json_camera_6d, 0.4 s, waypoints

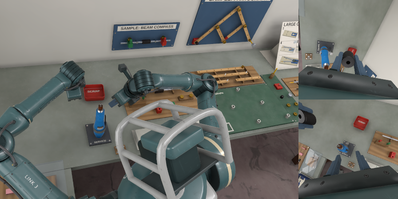R -126 3 1103, -52 31 80, 61 -52 60, 46. L -295 -32 1078, -27 24 93, -25 -95 17, 33. Base. Camera 1112, 17 -65 -74
{"right": {"position": [-0.126, 0.003, 1.103], "rotation": [-0.600, -0.795, -0.086, 0.609, -0.524, 0.595], "gripper": 0.046}, "left": {"position": [-0.295, -0.032, 1.078], "rotation": [-0.931, 0.189, -0.314, -0.251, -0.953, 0.171], "gripper": 0.033}, "base": [0.000, 0.000, 0.000]}

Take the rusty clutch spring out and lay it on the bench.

{"right": {"position": [-0.162, 0.011, 1.091], "rotation": [-0.631, -0.761, -0.149, 0.541, -0.570, 0.619], "gripper": 0.046}, "left": {"position": [-0.323, -0.036, 1.074], "rotation": [-0.938, 0.175, -0.298, -0.205, -0.976, 0.072], "gripper": 0.000}, "base": [0.000, 0.000, 0.000]}
